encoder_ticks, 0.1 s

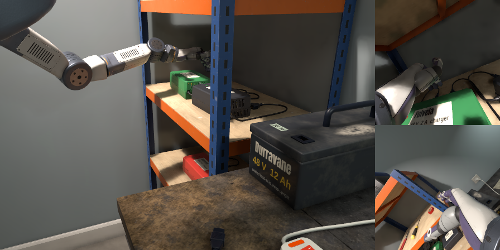R joints 90 30 -69 135 -162 75 -17, 472 63 819, 37 93 0, 93 -37 3, 96, tips 15 -12 123, 21 106 124, 4 106 125, -13 107 122, -28 104 102. L joints 34 37 18 53 62 -33 -33, 697 641 437, 63 0 -77, -73 -33 -60, 0, tips 55 -91 68, 21 -55 126, 4 -56 125, -13 -59 122, -28 -69 110. Torso joints 653. Base. Camera 476 -560 679, 11 93 -36, 99 -12 -1
3074,2392,1268,3580,209,2904,1860,96,15,-12,123,21,106,124,4,106,125,-13,107,122,-28,104,102,2433,2469,2257,2654,2748,1675,1676,0,55,-91,68,21,-55,126,4,-56,125,-13,-59,122,-28,-69,110,653,0,0,2048

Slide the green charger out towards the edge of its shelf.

3074,2392,1268,3581,209,2905,1860,96,15,-12,123,21,106,124,4,106,125,-13,107,122,-28,104,102,2423,2455,2265,2617,2805,1701,1597,0,54,-90,69,21,-55,125,4,-56,125,-13,-59,122,-28,-69,110,653,0,0,2048
